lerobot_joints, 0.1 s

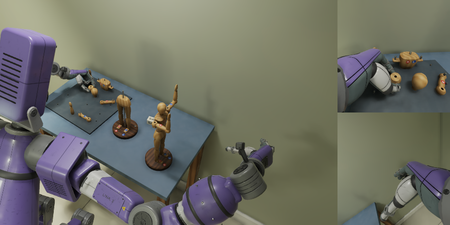R joints 130 111 -48 62 109 -80 29, 311 -695 359, 67 47 -57, 57 -82 0, 96, tips 15 -12 123, 21 106 124, 4 106 125, -13 107 122. L joints 107 41 -76 71 101 -38 21, 689 109 24, -10 -64 -77, -99 15 0, 16, tips 15 -24 124, 15 -67 125, 7 -44 72, -10 -40 63. Torso joints 229. Base. Camera -340 -616 1094, 68 19 -71, 33 -94 6
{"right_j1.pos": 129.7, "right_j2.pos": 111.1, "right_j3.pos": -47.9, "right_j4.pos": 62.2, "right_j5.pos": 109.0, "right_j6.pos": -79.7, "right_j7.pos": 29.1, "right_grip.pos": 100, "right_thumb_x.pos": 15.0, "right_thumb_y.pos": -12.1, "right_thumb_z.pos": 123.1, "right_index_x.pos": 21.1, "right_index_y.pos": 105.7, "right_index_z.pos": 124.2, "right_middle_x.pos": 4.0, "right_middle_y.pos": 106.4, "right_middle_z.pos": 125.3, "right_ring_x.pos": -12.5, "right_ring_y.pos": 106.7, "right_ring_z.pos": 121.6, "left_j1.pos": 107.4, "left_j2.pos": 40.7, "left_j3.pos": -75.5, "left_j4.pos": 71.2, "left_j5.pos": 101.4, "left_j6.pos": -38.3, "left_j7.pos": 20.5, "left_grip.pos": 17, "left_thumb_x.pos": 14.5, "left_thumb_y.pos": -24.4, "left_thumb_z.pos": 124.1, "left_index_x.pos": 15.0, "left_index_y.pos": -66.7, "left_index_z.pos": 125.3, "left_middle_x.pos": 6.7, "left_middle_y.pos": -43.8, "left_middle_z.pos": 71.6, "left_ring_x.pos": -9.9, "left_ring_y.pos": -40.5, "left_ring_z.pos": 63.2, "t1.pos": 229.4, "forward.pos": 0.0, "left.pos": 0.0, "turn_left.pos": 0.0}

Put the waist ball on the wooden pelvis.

{"right_j1.pos": 129.7, "right_j2.pos": 111.2, "right_j3.pos": -47.9, "right_j4.pos": 62.2, "right_j5.pos": 109.0, "right_j6.pos": -79.7, "right_j7.pos": 29.1, "right_grip.pos": 100, "right_thumb_x.pos": 14.9, "right_thumb_y.pos": -12.0, "right_thumb_z.pos": 123.1, "right_index_x.pos": 21.1, "right_index_y.pos": 105.6, "right_index_z.pos": 124.3, "right_middle_x.pos": 3.9, "right_middle_y.pos": 106.3, "right_middle_z.pos": 125.3, "right_ring_x.pos": -12.6, "right_ring_y.pos": 106.7, "right_ring_z.pos": 121.6, "left_j1.pos": 108.1, "left_j2.pos": 41.0, "left_j3.pos": -75.5, "left_j4.pos": 71.8, "left_j5.pos": 101.1, "left_j6.pos": -38.8, "left_j7.pos": 21.4, "left_grip.pos": 1, "left_thumb_x.pos": 16.8, "left_thumb_y.pos": -39.0, "left_thumb_z.pos": 121.2, "left_index_x.pos": 17.5, "left_index_y.pos": -53.0, "left_index_z.pos": 121.5, "left_middle_x.pos": 6.7, "left_middle_y.pos": -43.8, "left_middle_z.pos": 68.6, "left_ring_x.pos": -9.9, "left_ring_y.pos": -40.5, "left_ring_z.pos": 60.2, "t1.pos": 229.5, "forward.pos": 0.0, "left.pos": 0.0, "turn_left.pos": 0.0}
